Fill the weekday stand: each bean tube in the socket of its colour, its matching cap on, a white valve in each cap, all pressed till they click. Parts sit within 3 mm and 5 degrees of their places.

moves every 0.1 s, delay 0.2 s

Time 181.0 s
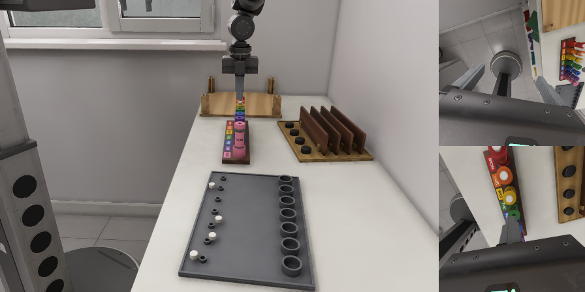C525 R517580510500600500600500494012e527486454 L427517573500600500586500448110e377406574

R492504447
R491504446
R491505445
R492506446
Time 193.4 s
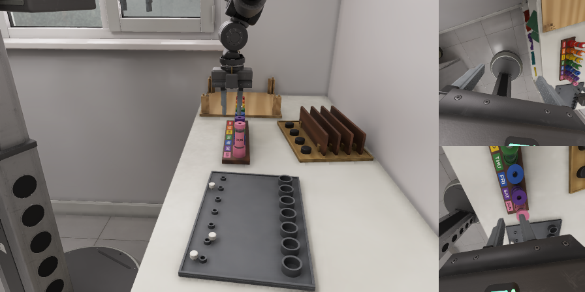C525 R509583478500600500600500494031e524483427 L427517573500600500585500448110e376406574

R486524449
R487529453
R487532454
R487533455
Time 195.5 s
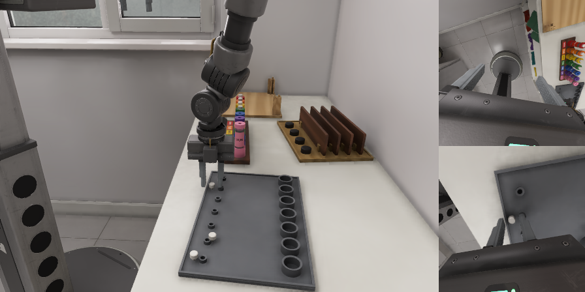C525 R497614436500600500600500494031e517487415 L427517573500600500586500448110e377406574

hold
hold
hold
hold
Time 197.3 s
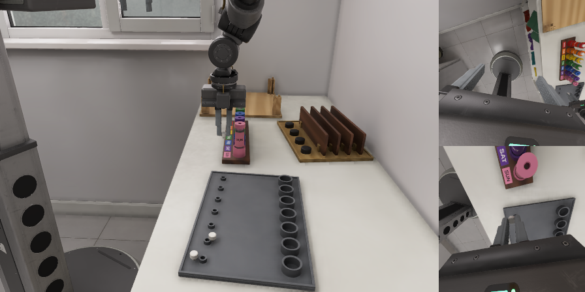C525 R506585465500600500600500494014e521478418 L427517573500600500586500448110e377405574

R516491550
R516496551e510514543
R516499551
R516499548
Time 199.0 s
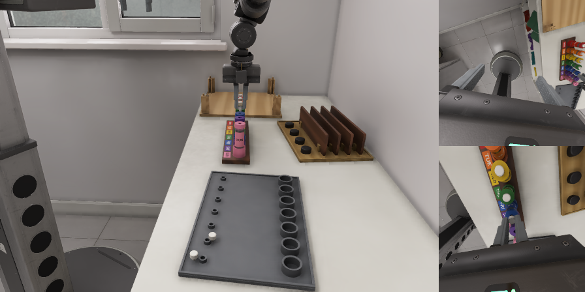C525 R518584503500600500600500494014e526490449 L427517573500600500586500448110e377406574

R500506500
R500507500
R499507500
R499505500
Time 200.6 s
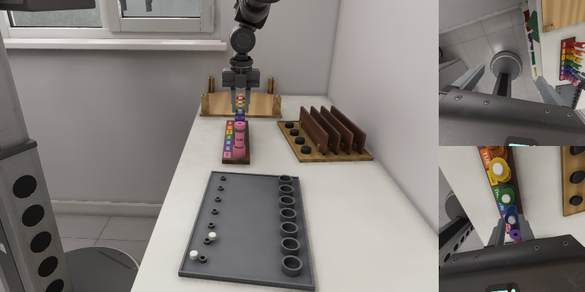C525 R518586503500600500600500494029e526490449 L427517573500600500586500448110e377405574

R500496500
hold
hold
R499500500500500500472
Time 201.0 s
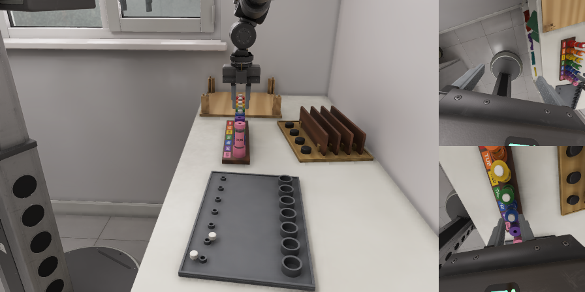C525 R518583503500600500600500494029e526490448 L427517573500600500586500448110e377405574

hold
hold
hold
hold
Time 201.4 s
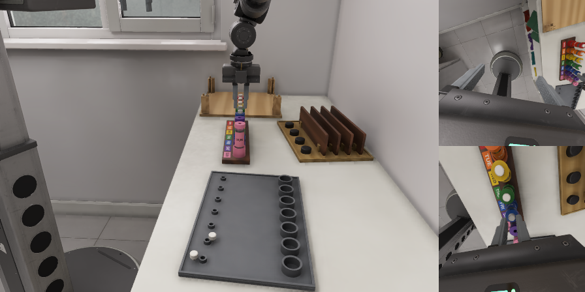C525 R518583503500600500600500494004e526490448 L427517573500600500586500448110e377406574

hold
R500501500
R500504500
R500507500
R500508500
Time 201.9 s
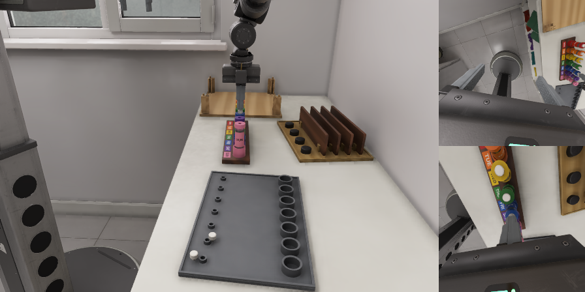C525 R518584503500600500600500494000e526490448 L427517573500600500586500448110e377406574

R500509500
R500511499
R500515499
R500516499
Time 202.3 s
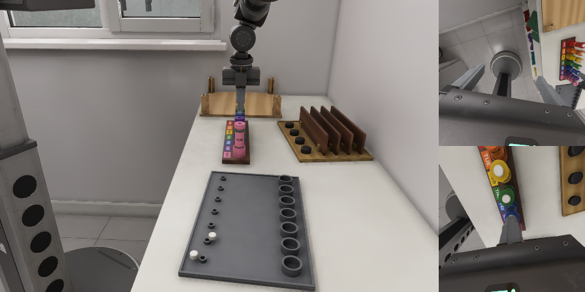C525 R518586503501600501600499494000e526491449 L426517573500600500586500448110e377405575

R501517499
hold
hold
hold
R500512498
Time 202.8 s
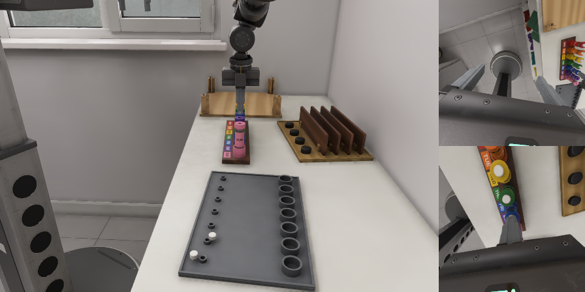C525 R518586503501600501600499494000e526491449 L426517573500600500585500448110e377406575

R500507498
R501504499499500501500
R501500499
R500493499
R498486495
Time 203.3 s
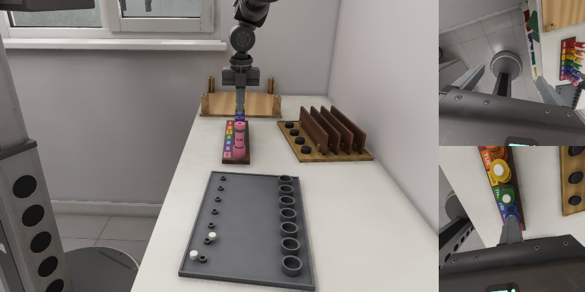C525 R518586503500600500600500494000e526491449 L427517573500600500586500448110e377406574

R495484482
R492489466500500500531
R490497453
R488504446
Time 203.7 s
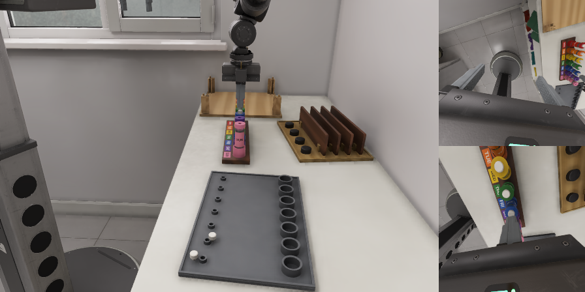C525 R517581498500600500600500494000e526487441 L427517573500600500586500448110e377405574

R488507445
R487508445
R487509445
R487510446
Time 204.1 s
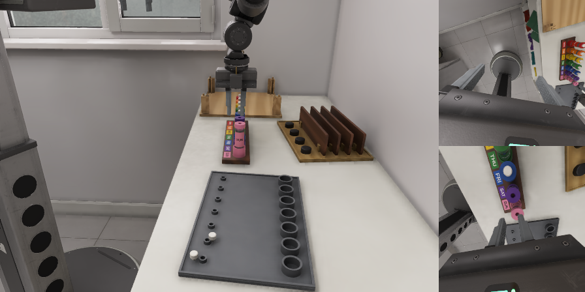C525 R512582476500600500600500494031e522480423 L427517573500600500585500448110e377405574

R488511445
R488513445
R488513446
R488513446
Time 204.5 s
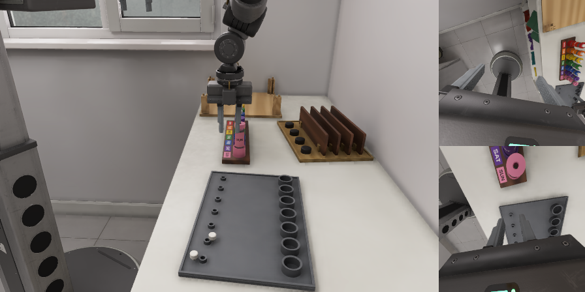C525 R507587453500600500600500494031e518471410 L427517573500600500586500448110e377405574

R488513446
R488514446
R488514447
R488513446
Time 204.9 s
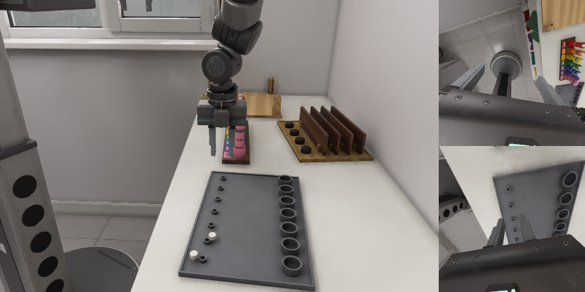C525 R502593430500600500600500494031e515466405 L427517573500600500586500448110e377405574

R488513446
R488513447
R488514448
R488514447
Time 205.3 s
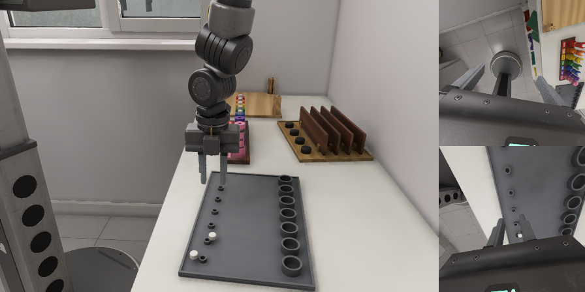C525 R497598407500600500600500494031e515468404 L427517573500600500586500448110e377405574

R489514448
R489514450
R490515459
R492515470
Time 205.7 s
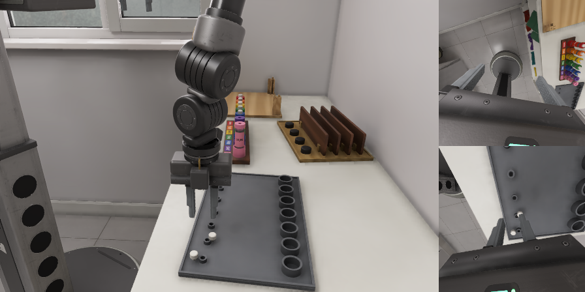C525 R493604385500600500600500494031e513480404 L427517573500600500586500448110e377405574

R496512484
R499508494
hold
hold
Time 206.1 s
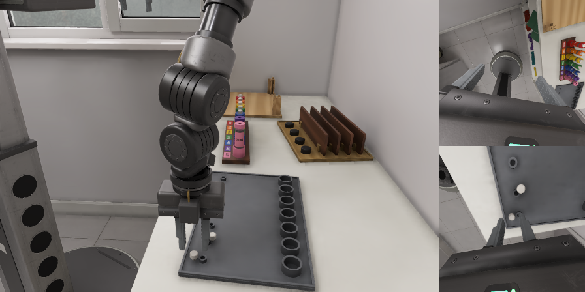C525 R490610374500600500600500494031e510489403 L427517573500600500586500448110e377405574

hold
hold
R499503500
R499505499
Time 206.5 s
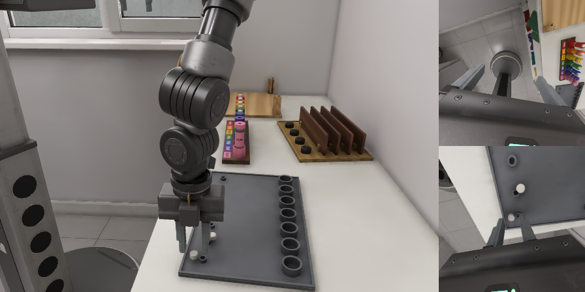C525 R490610374500600500600500494031e510489403 L427517573500600500586500448110e377406574

R499507499
R500507500
R500505500
R500502500
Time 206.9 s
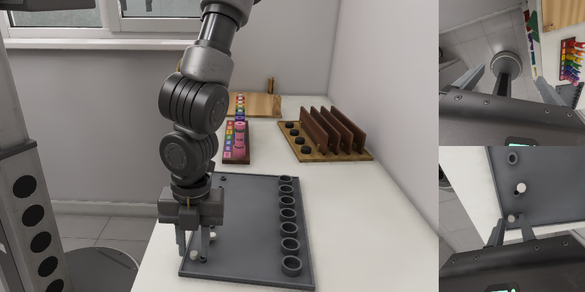C525 R490613374500600500600500494031e509491403 L427517573500600500585500448110e377406574

hold
R499500501500500500469
hold
R500500500
hold
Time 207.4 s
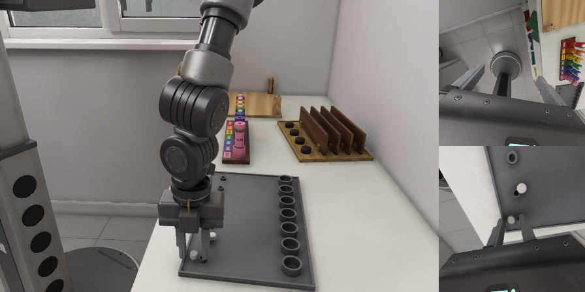C525 R490614374500600500600500494029e509492403 L427517573500600500586500448110e377406574

hold
hold
R500499500
R500494500
R500487503
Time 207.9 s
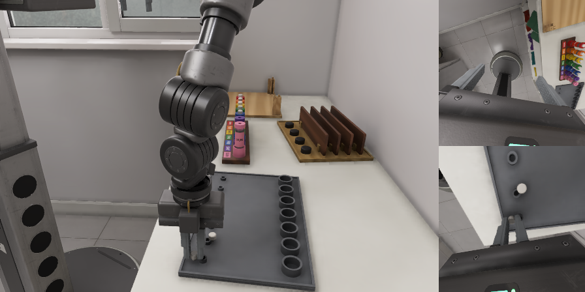C525 R490613374500600500600500494014e509492403 L427517573500600500586500448110e377406574

R503479514
R507474528
R510476542
R511481551
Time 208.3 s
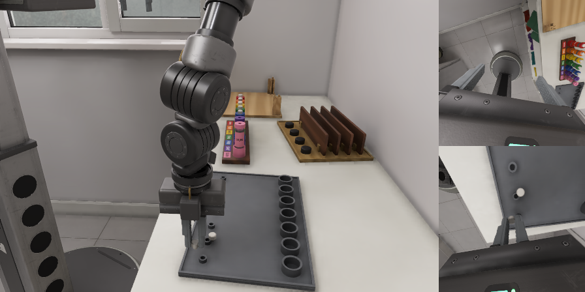C525 R492606380500600500600500494014e512482403 L427517573500600500586500448110e377406574

R512484555
R513486555
R514486556
R513485555
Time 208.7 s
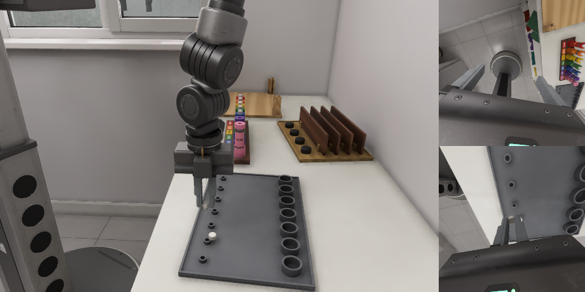C525 R496599402500600500600500494014e515468404 L427517573500600500586500448110e377406574

R513485555
R513485555
R512486555
R512486554
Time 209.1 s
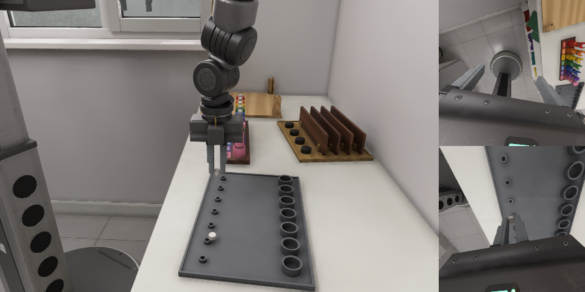C525 R502592425500600500600500494014e515464405 L427517573500600500586500448110e377406574

R513486554
R513486554
R512486555
R512486555
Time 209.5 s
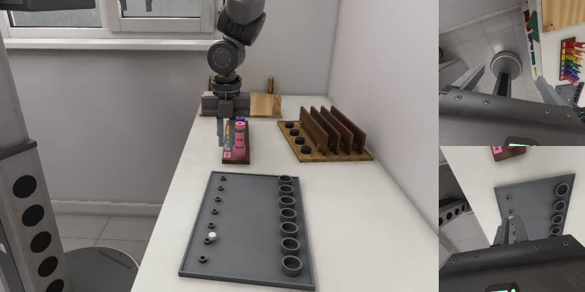C525 R507586448500600500600500494014e517468409 L427517573500600500586500448110e377405574

R513488554
R513491554
R513493556
R512497554
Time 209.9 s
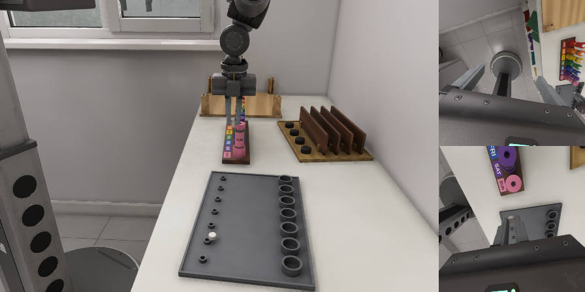C525 R512581471500600500600500494014e521480419 L427517573500600500586500448110e377405574

R511502545
R508506534
R504507519
R501506507
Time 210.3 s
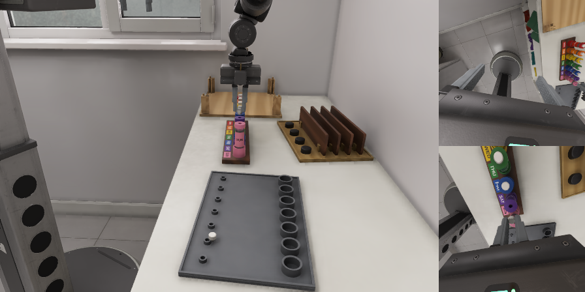C525 R517581490500600500600500494014e524490435 L427517573500600500586500448110e377405574

R500504501
hold
hold
hold
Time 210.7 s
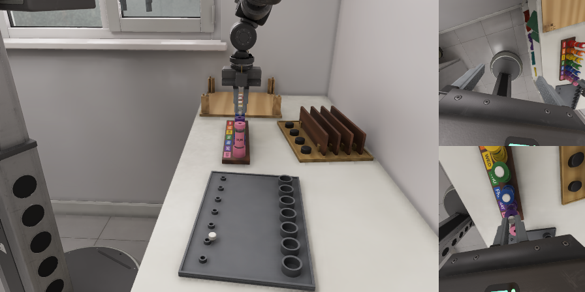C525 R517583492500600500600500494014e524492437 L427517573500600500585500448110e377405574

R499501500
R499503500
R499505500
R500506500
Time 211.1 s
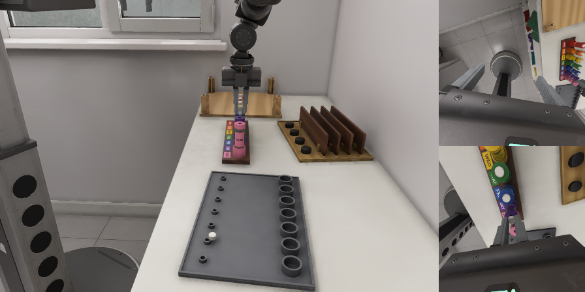C525 R517584492500600500600500494014e524492437 L427517573500600500586500448110e377406574

R500506500
R499507500
R499507500
R500507500
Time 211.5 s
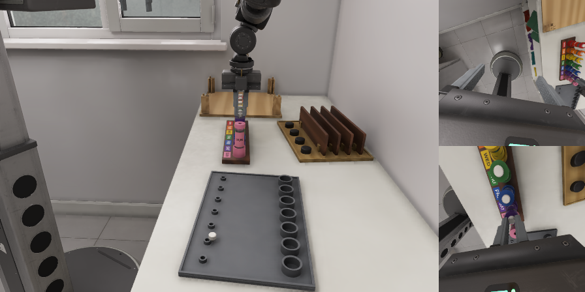C525 R517586492500600500600500494014e523493437 L427517573500600500586500448110e377406574

hold
hold
hold
R500503500
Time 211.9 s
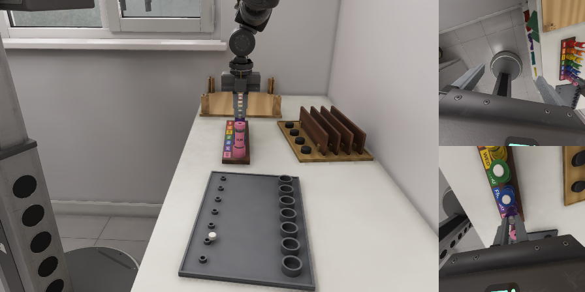C525 R517587492500600500600500494014e523494437 L427517573500600500586500448110e377406575

R500500500500500500515
hold
R500500500
hold
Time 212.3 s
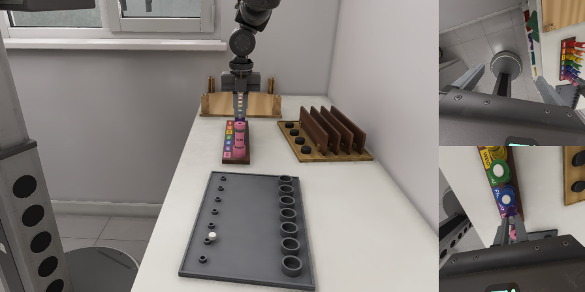C525 R517587492500600500600500494027e523494437 L427517573500600500585500448110e377406574

R499498500
R499495500
R500492500
R500492500
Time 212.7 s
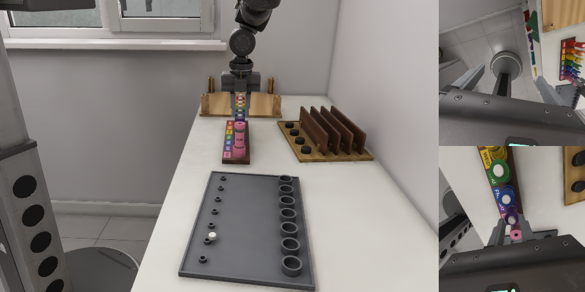C525 R517586492500600500600500494029e523493437 L427517573500600500586500448110e377405574

R500494500
R500496500
hold
hold
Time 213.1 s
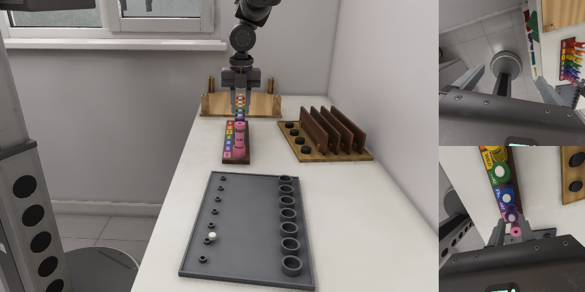C525 R517584492500600500600500494029e524492437 L427517573500600500586500448110e377405574

R500500500500500500471
hold
hold
hold
hold
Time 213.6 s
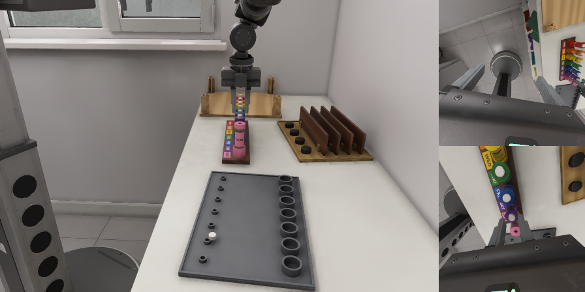C525 R517583492500600500600500494012e524492437 L427517573500600500586500448110e377406574

hold
hold
R500503500e501498502
R500507500
R500509500
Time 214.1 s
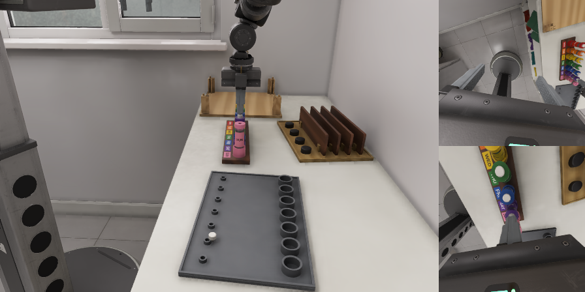C525 R517584492500600500600500494000e524492437 L427517573500600500586500448110e377406574

R499509500
R499511500
R499514499
R500516499
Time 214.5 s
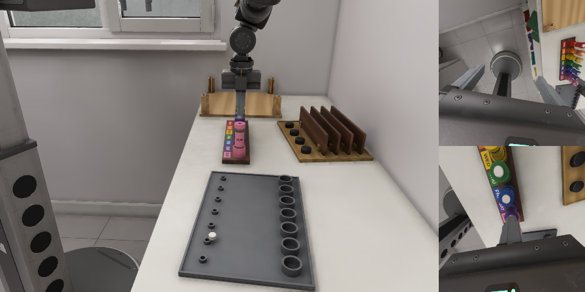C525 R517585492501600500600499494000e524492437 L427517573500600500586500448110e377405575

R500517499
hold
R500517499
hold
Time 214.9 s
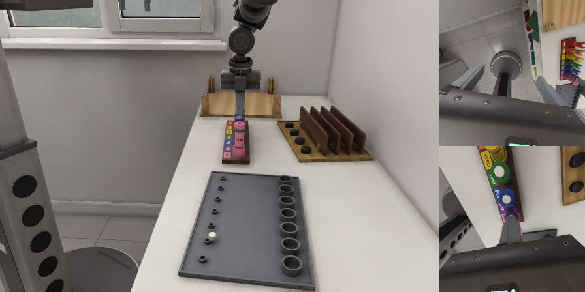C525 R517586492501600501600499494000e524492437 L426517573500600500585500448110e377406575

hold
R500512499
R500507499
R500504499
R500500499
R499493498
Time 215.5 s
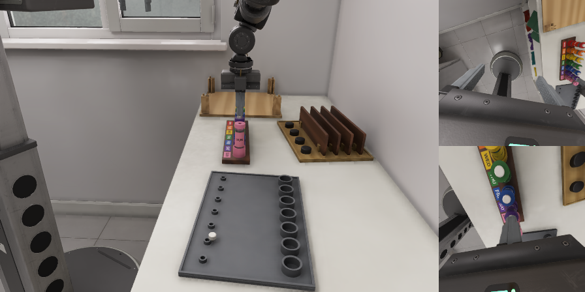C525 R517585492501600500600500494000e524492437 L427517573500600500586500448110e377406574

R498486495
R496485482
R493491467500500500531
R491500454
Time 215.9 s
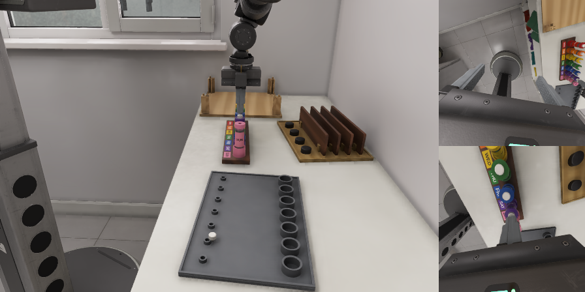C525 R517581489500600500600500494000e524489434 L427517573500600500586500448110e377405574

R490507447
R490512444
R490513446
R490514447
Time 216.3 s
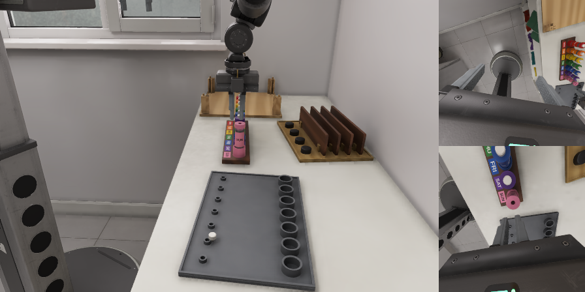C525 R513583468500600500600500494029e521479418 L427517573500600500585500448110e377405574

R490514447
R490515446
R490516446
R491516447
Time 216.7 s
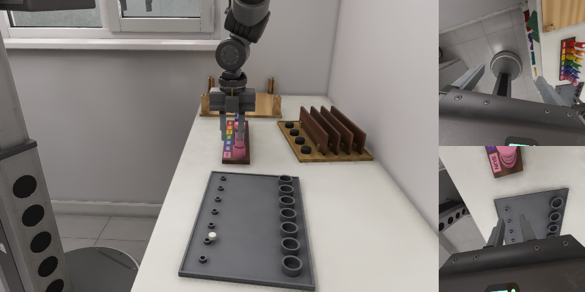C525 R509589446500600500600500494031e517470409 L427517573500600500586500448110e377405574

R490516447
R490515447
R489515447
R490515448
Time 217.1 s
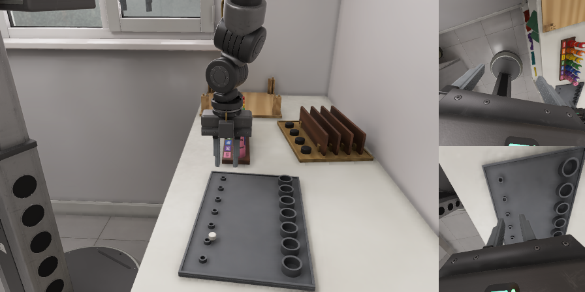C525 R505596423500600500600500494031e516466406 L427517573500600500586500448110e377405574

R490516447
R491516448
R491516451
R492517460
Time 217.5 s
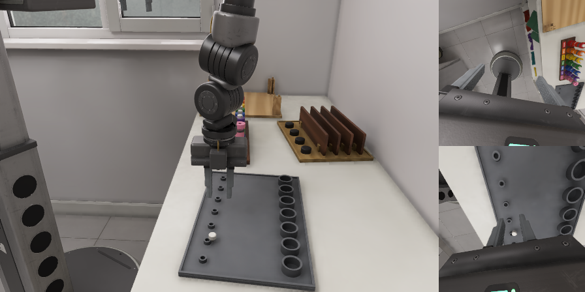C525 R501603401500600500600500494031e515472405 L427517573500600500586500448110e377405574

R494516472
R497512485
R498508494
hold
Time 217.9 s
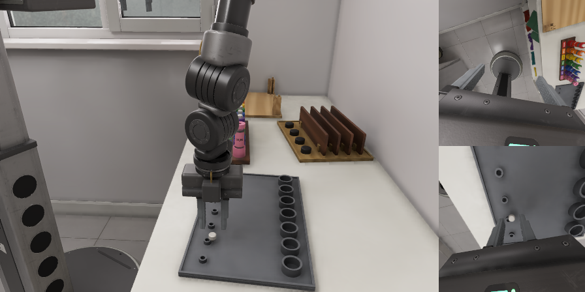C525 R499609388500600500600500494031e513480404 L427517573500600500586500448110e377405574

hold
hold
hold
R500503500
R500505500
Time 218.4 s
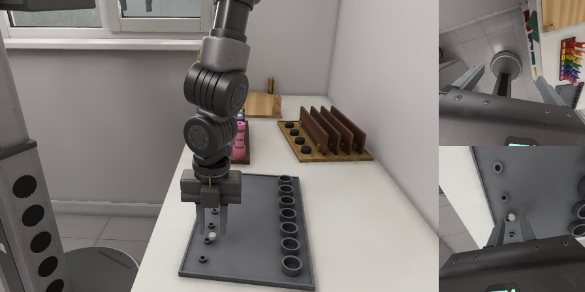C525 R498610387500600500600500494031e513482404 L427517573500600500586500448110e377406574

R500507500
R500507500
hold
R499502500
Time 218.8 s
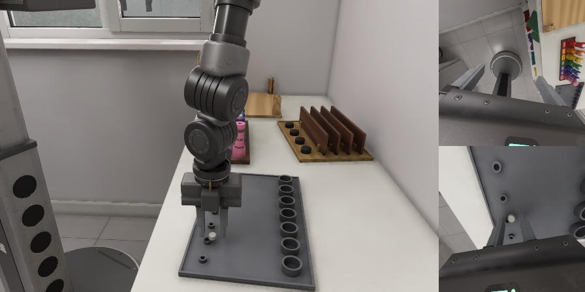C525 R499613387500600500600500494031e512484404 L427517573500600500586500448110e377406574

hold
R500500500500500500469
R500500500
hold
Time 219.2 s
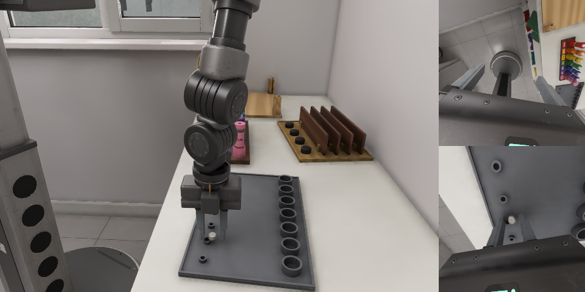C525 R498613387500600500600500494031e512485404 L427517573500600500586500448110e377406574

hold
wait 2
R500497501
R500491501
R502483508
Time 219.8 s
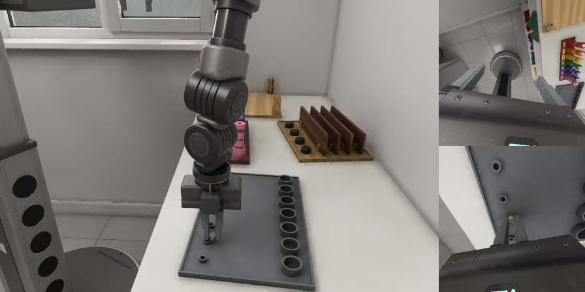C525 R498613387500600500600500494014e512484404 L427517573500600500586500448110e377406574

R504476521
R507474536
R509477548
R510481553
